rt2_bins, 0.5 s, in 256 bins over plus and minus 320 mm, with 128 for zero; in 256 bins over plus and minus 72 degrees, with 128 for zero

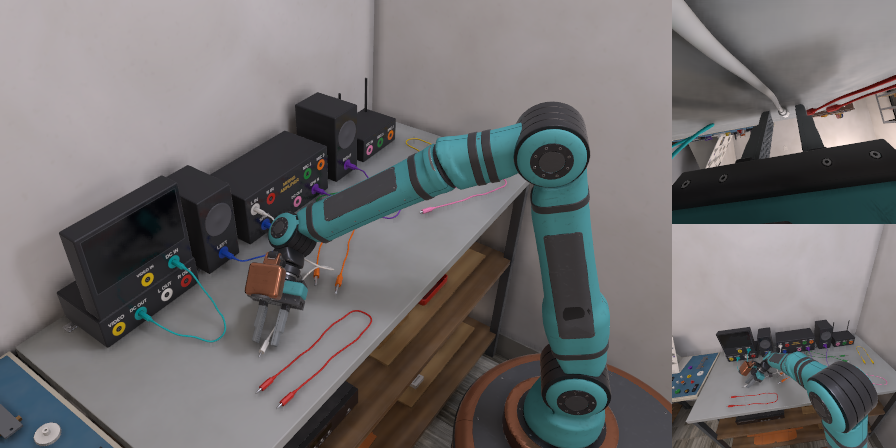R 596 404 16, -25 79 -55, -95 -30 0, 30. Camera -19 1035 955, 46 -66 -60, -83 -56 -2

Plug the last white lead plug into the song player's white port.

0 128 128 128 128 128 128 255
